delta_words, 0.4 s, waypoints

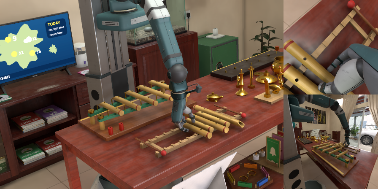R 129 731 1505, 48 80 36, -64 60 -47, 19, tips 16 23 125, 15 71 126, 6 43 74. Base. Camera 1551, -4 36 93, 100 10 0

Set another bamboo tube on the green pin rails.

R down 5 tipaway 0 close 6t500506500i500494500m500500500 B500500500
